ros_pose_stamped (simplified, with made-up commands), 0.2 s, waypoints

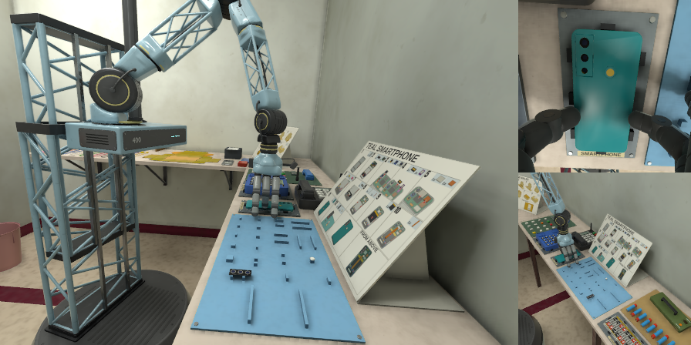R 561 106 24, 0 0 -100, 23 -97 0, 58, tips 0 -42 166, 30 106 171, 0 39 167, -30 106 171. Camera 740 -684 314, -25 94 -22, 96 27 6
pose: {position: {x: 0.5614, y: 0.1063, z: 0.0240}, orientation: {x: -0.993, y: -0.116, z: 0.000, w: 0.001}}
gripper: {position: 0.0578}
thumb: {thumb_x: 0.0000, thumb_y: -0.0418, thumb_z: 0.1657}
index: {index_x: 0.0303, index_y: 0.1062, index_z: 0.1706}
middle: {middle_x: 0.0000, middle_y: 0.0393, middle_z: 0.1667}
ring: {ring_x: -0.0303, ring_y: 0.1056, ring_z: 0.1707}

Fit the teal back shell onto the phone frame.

pose: {position: {x: 0.5615, y: 0.1065, z: 0.0168}, orientation: {x: -0.993, y: -0.116, z: 0.000, w: 0.000}}
gripper: {position: 0.0432}
thumb: {thumb_x: 0.0000, thumb_y: -0.0381, thumb_z: 0.1647}
index: {index_x: 0.0303, index_y: 0.1057, index_z: 0.1708}
middle: {middle_x: 0.0000, middle_y: 0.0340, middle_z: 0.1654}
ring: {ring_x: -0.0303, ring_y: 0.1058, ring_z: 0.1707}
